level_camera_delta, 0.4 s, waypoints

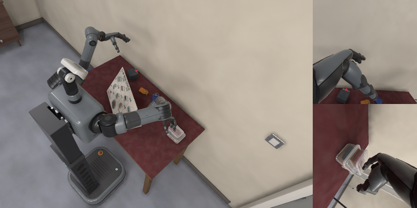R 244 1360 730, 28 50 -82, 90 17 40, 32, tips 17 13 124, 26 79 125, 6 44 75, -13 41 67. L -137 969 1169, 72 62 -31, -50 16 -85, 96, tips 17 13 122, 29 -106 123, 6 -107 125, -18 -107 121. Base. Camera 1476, 8 81 58, 100 -10 0

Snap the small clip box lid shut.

R500503500500500500501t500500500i500500500m500500500r500500500 L500500500i500500500m500500500 B500500500
